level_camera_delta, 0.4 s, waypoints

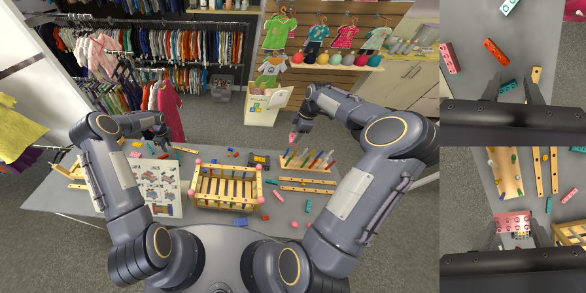R 356 527 489, 0 100 0, -23 0 -97, 57. L -307 697 554, 0 100 -1, 25 1 97, 38. Base. Camera 769, 0 78 63, 100 0 0

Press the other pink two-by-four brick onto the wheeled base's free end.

R492517499500500500488 L483499499500500500500 B500500500
